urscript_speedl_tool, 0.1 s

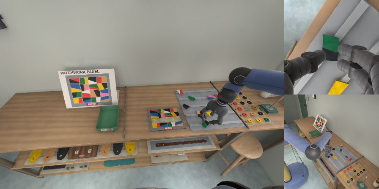R 449 675 428, -1 100 1, -62 -1 79, 19, tips 0 -21 176, 15 20 178, -15 21 178. Base. Head -5 45. Camera 735, 0 71 71, 100 1 0

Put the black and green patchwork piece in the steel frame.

speedl(in_tool([0.006, -0.004, 0.065, 0.00, 0.00, 0.00]), a=5)
rq_move(223)
set_thumb([0.000, 0.000, 0.000])
set_index([0.000, 0.000, 0.000])
set_middle([0.000, 0.000, 0.000])
set_base([0.000, 0.000, 0.00])
set_head([0.00, 0.00])
